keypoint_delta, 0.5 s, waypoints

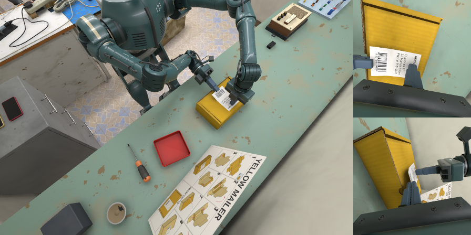R 186 686 450, 64 26 -72, 17 -97 -20, 0. L 256 684 375, 1 100 -2, 66 -2 -75, 0. Base. Camera 1576, -1 92 40, 100 2 0

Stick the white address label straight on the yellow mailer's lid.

R500500500499504501500495499 L500500500 B500500500
